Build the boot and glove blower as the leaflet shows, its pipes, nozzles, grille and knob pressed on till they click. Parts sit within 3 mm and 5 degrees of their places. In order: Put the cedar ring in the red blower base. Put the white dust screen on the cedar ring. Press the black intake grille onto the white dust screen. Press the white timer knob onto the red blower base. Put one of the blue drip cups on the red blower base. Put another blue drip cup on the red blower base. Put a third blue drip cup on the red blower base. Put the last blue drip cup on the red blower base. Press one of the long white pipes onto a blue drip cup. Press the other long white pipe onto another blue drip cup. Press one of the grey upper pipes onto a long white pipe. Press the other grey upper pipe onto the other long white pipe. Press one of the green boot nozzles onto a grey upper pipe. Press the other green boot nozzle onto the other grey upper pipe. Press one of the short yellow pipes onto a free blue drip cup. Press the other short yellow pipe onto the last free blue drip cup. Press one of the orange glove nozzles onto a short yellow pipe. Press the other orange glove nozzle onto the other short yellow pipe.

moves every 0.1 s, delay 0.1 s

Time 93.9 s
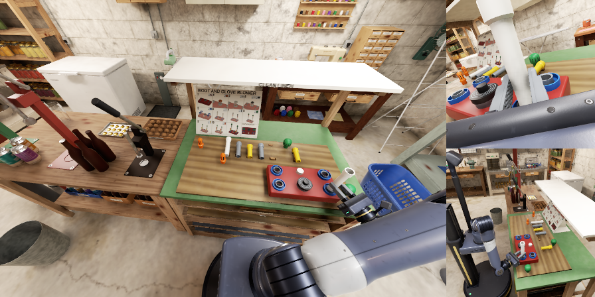C547 R620649336461491592592500539026e615574276

R499491500
R499489500
R499495500
R500503500
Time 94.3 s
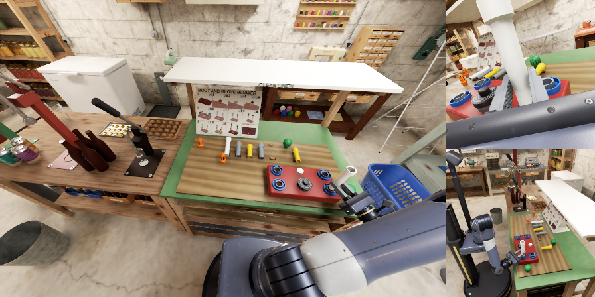C547 R620646336461491592592500539026e614571276

R500507500
R499507499
R499504499
hold
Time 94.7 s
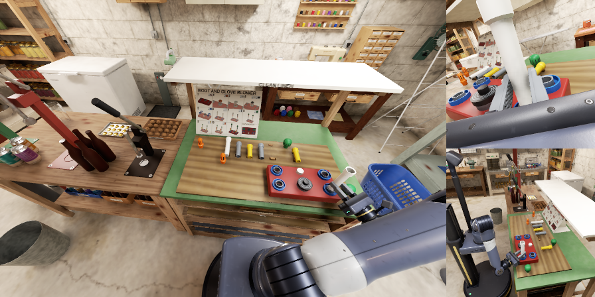C547 R620648336461491592592500539026e615573276

hold
R499504500
R499509500
R500513500
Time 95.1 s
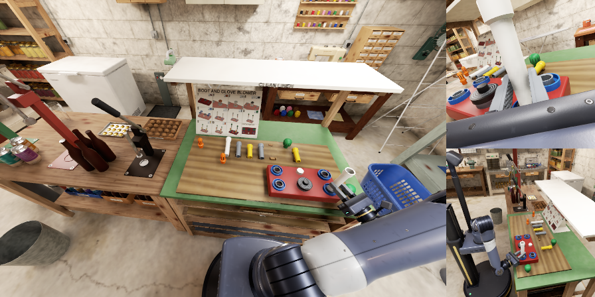C547 R620649336461491592592500539026e616574276

R500513500
R499510500
R500507500
R500498500
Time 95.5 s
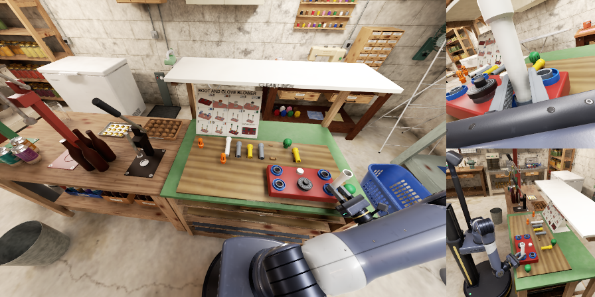C547 R620652336461489591592500539026e618578277

R500490500
R500489500
R499492500
hold
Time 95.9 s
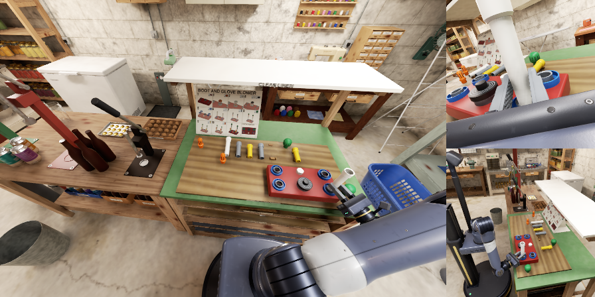C547 R620650336461491592592500539026e616574276

hold
R499498500
R499497500
R500497500
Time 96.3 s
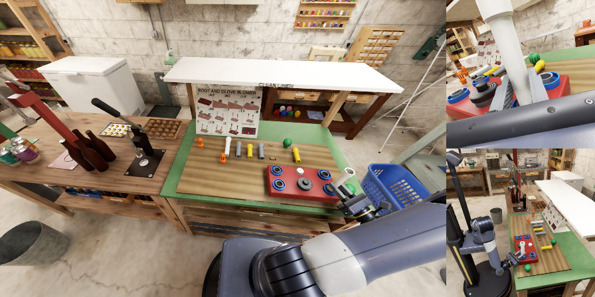C547 R620650336461491592592500539026e616574276

hold
hold
hold
R499498500
R499496500
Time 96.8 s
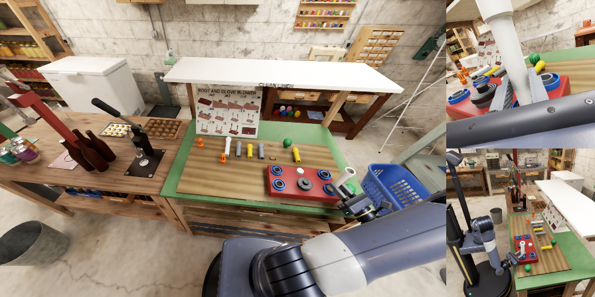C547 R620649336461491592592500539026e615574276

R499492500
R499489500
R499495500
R499503500
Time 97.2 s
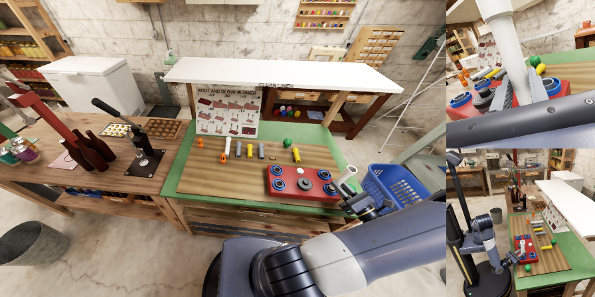C547 R620646336461491592592500539026e614571276

R500507500
R500506499
R499504499
hold
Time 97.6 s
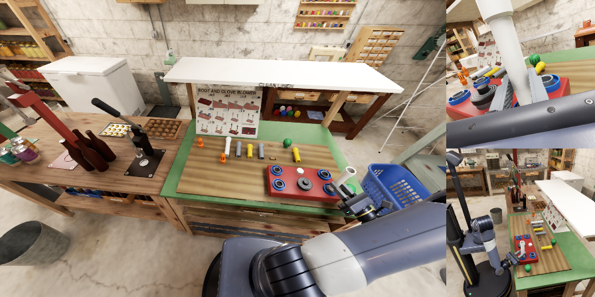C547 R620648336461491592592500539026e615573276

hold
hold
R499503500
R499507500
R500509500
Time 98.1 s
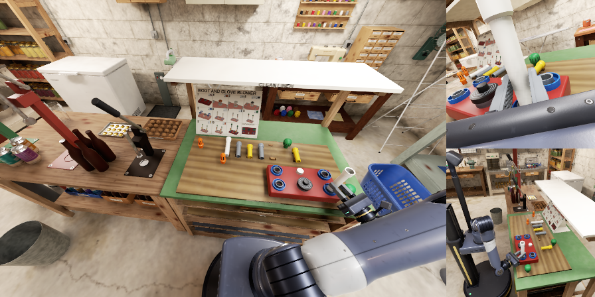C547 R620650336461491592592500539026e616574276

R500509500
R499509500
R499508500
hold
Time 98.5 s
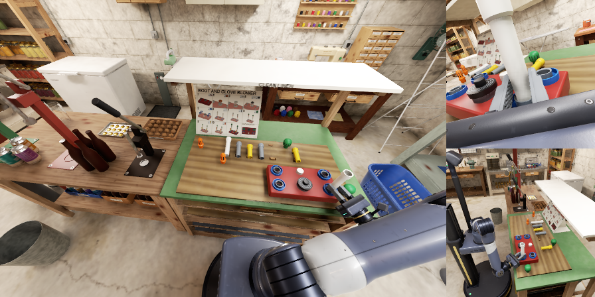C547 R620653336461490591592500539026e617577277

hold
hold
R500501500
R499497500
R499495500
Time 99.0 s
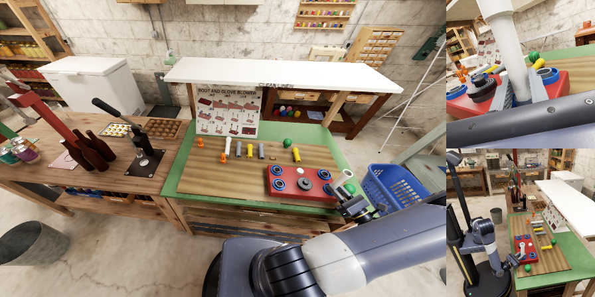C547 R620653336461490591592500539026e618578277

hold
hold
R499497500
R499499500501500500512
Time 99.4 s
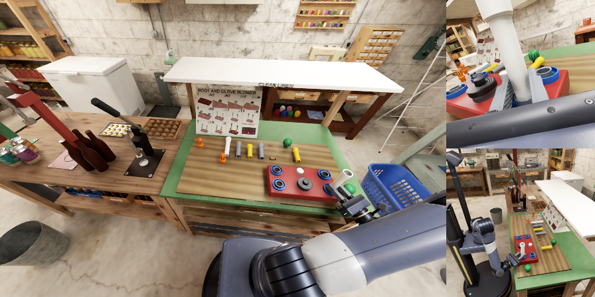C547 R620653336461492592592500540026e617576276

hold
hold
hold
hold
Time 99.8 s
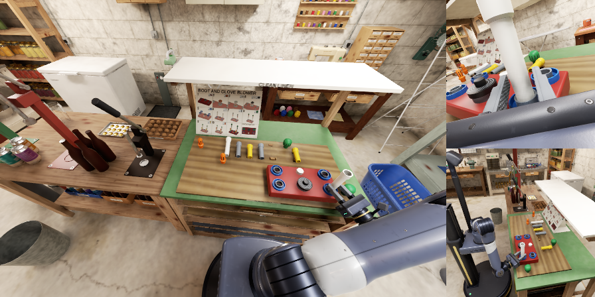C547 R620652336461491591592500540038e617577276

hold
R506497483
R514493470500500499506
R523492476499497488500
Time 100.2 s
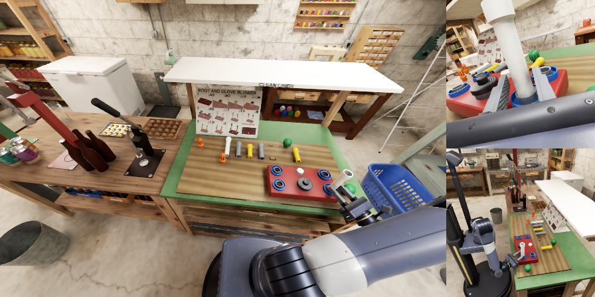C547 R622652331461491592592500539038e617576274

R528493492497493477500
R526495508496490471500
R519496521496488470500
R511496531496485470500
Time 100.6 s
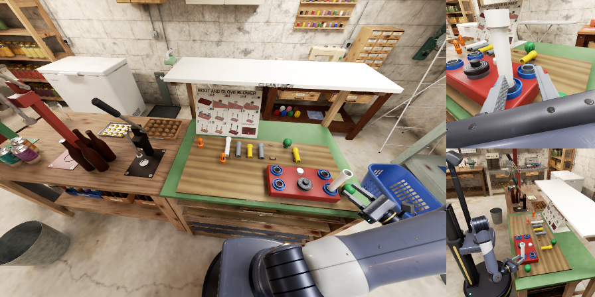C547 R633649330450511586581471550044e616572270

R502495536496482472500
R488496538496479476500
R476497540495476479500
R465498541494473482500
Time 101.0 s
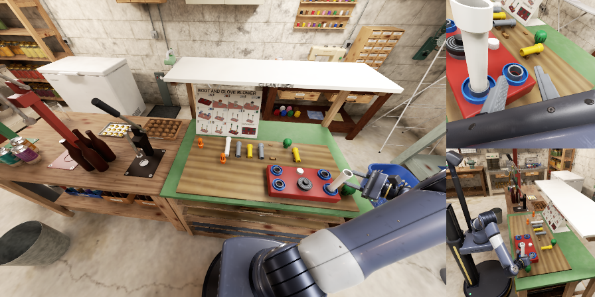C547 R631648346437538567546449572044e610569282

R457499539493472484500
R450501535493472486500
R447501531493473488500
R445502528493474489500
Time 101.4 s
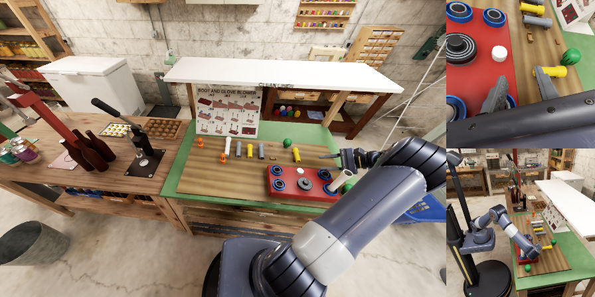C547 R612648362426560532499452588044e600567299

R445502526494475489500
R443503524495476489500
R442503522496478490500
R443503521497479490500
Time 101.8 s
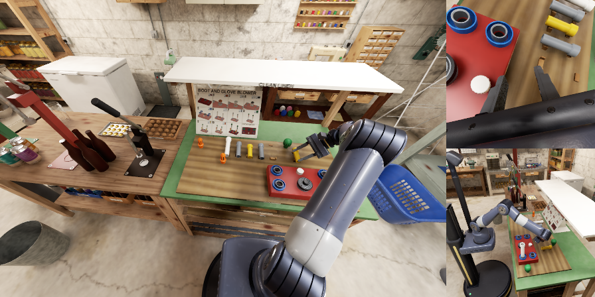C547 R591649373431572502463462585044e585566314

R442503521498479489500
R444503519499480488500
R444503518501481488500
R442503519503481488500
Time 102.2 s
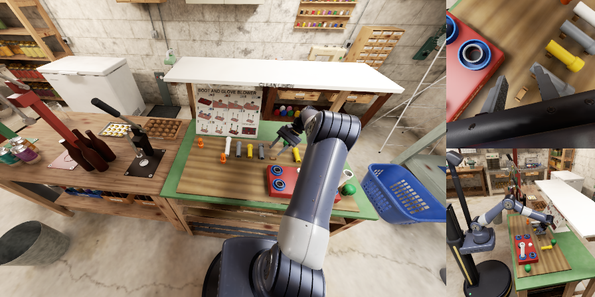C547 R566651383447582479433474569044e567566324

R443503519505482488500
R442503519506482488500
R442503519508483488500
R442504519510484489500
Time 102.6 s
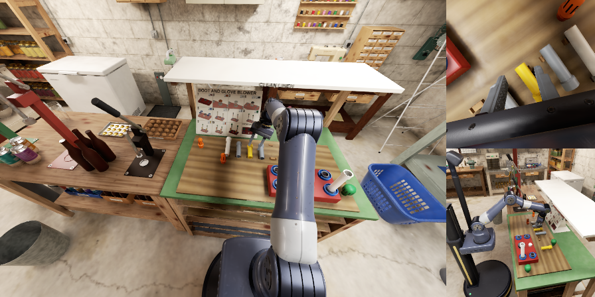C547 R538653393474593473410487542044e548566329

R442504519511484490500
R446505518512485490500
R450508516512486491500
R467514509509491495500
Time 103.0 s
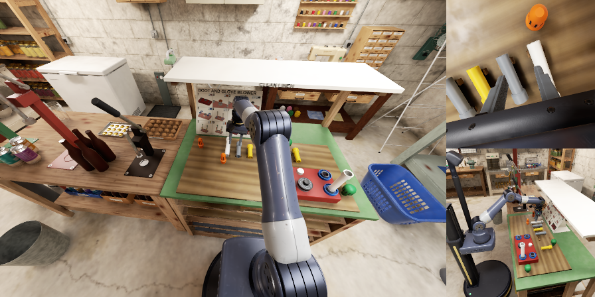C547 R516655400492598483402496521044e530568331

R483519504505495498500
R495513501
hold
hold
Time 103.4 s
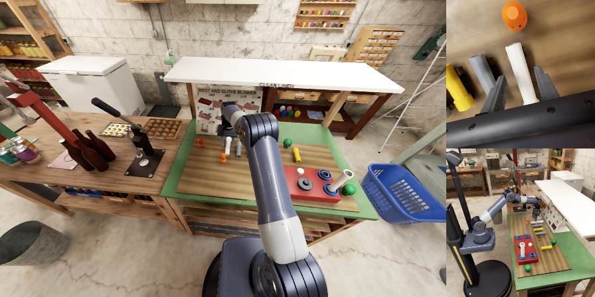C547 R506662403499600491401500511044e523571331

hold
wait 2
R502499498
hold
R502498498
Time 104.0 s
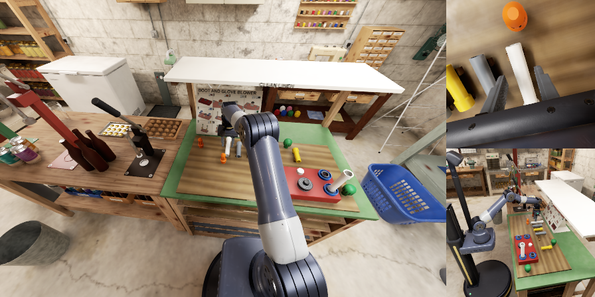C547 R506662403499600491401500511044e523571331

hold
R501499499
hold
R501504499
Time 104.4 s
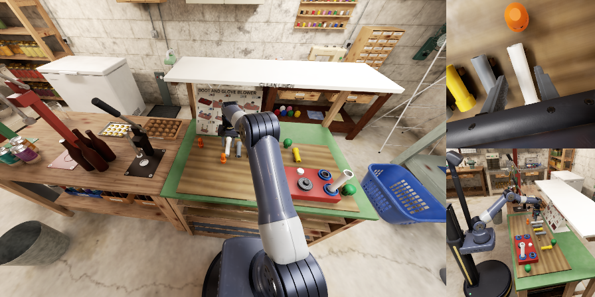C547 R506661403499600491401500511044e523571331

R501513498
R500520498501501500500
R500522497
R500519497500500500500
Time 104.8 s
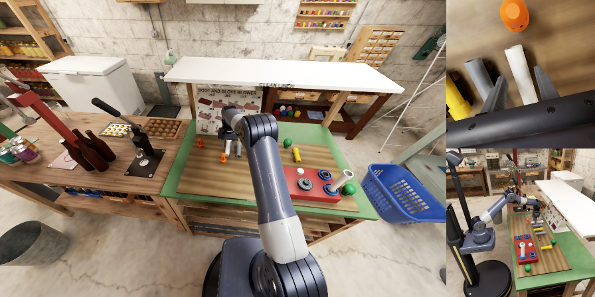C547 R506667403499600491401500512044e523572332

R501514498
R501508498
hold
R501500499
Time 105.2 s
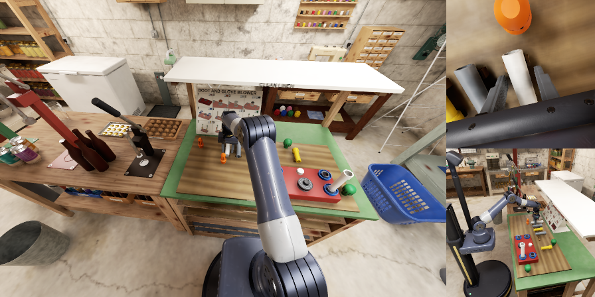C547 R506674402499600491401500512044e522575334

R501499499500500500460
R500499499500500500460
R500499499500500500460
R501499499500500500465
R501499499
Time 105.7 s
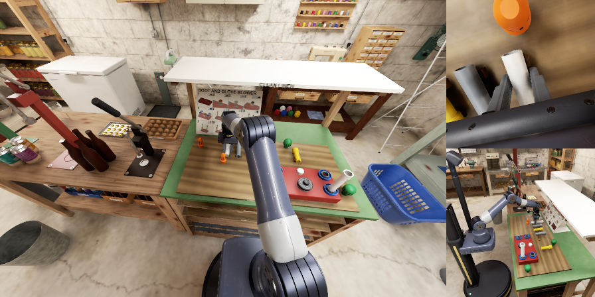C547 R506674402499600491401500512026e522575334

hold
hold
hold
R502483498
R505467496500502498500
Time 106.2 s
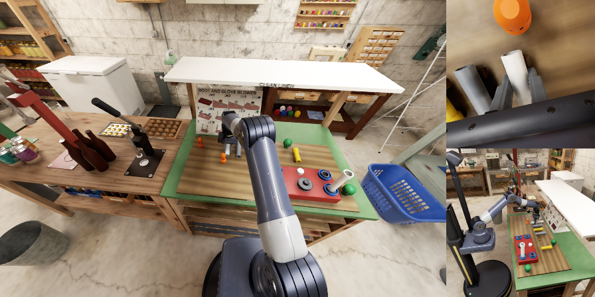C547 R506673402499600491401500512025e522575334

R517466488500509489500
R529475479500516481500
R534481474501520478500
R534485471502521476500
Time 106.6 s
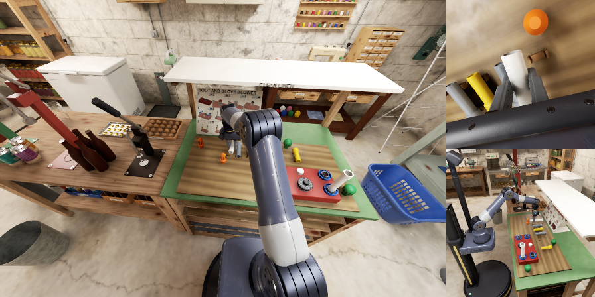C547 R515660396516598490406518528025e523566328

R534487469504521475500
R533488469506520475500
R532489468508519475500
R533489468510518475500
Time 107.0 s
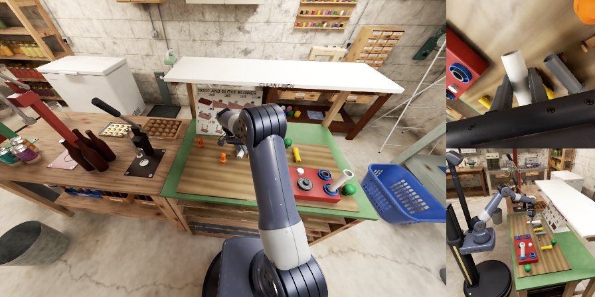C547 R527656385543589487427543553025e521559322

R532488468512516475500
R532488467514515475500
R532487467516513475500
R532487467518510474500
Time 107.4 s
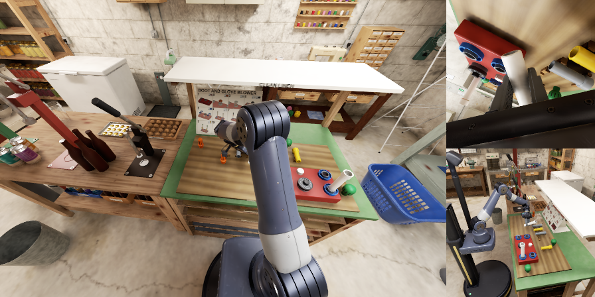C547 R542650369573567488466551579025e520554316

R532487466520507475500
R532487466521505476500
R532487466522502477500
R531488467522499478500
